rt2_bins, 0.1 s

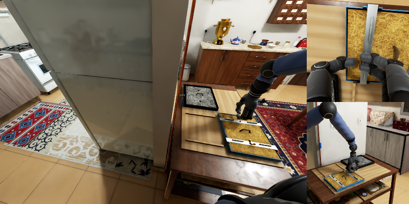R 539 -730 71, 1 0 -100, -91 41 -1, 5, tips 0 -15 158, 15 13 159, -15 13 160. Base. Camera 136 -27 655, 75 -16 -64, -22 -98 -1

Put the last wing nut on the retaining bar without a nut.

0 125 131 126 128 128 128 255 128 128 128 128 128 128 128 128 128 128 128 128
